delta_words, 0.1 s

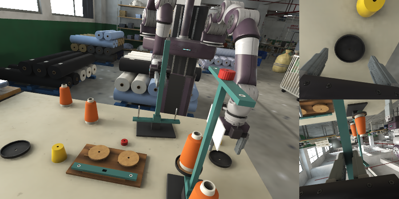R 74 227 666, 5 26 -97, 100 0 5, 20. L 325 400 491, 0 100 0, 100 0 -7, 94. Base. Camera 460, 4 42 91, 99 -10 0

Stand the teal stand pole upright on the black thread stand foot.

R down 4 tipaway 0 close 19 L right 0 B500500500
